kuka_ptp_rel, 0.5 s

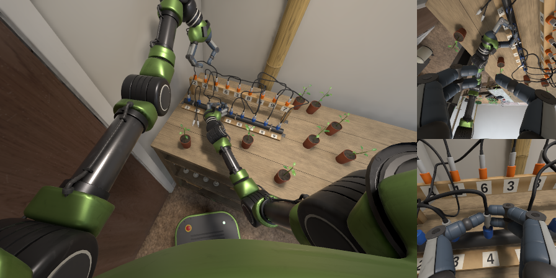R joints -17 6 90 -37 -16 132, 707 -161 950, 83 -54 -15, -54 -84 3, 5, tips 0 -11 128, 12 10 130, -12 12 130. L joints -17 75 40 41 -102 154, 684 -72 1202, -42 -8 -91, 39 -91 -10, 27, tips 0 23 129, 12 -22 131, -12 -21 130. Torso joints 620. Base. Camera 101 -10 1610, 50 -7 -86, -13 -99 0

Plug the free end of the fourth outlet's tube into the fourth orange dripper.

R: PTP_REL {A1 0.07, A2 0.09, A3 -0.64, A4 0.08, A5 0.17, A6 0.06}
R: GRIP(0.0)
L: PTP_REL {A1 0.02, A2 0.20, A3 -0.51, A4 -0.02, A5 0.19, A6 -0.19}
L: GRIP(27.0)
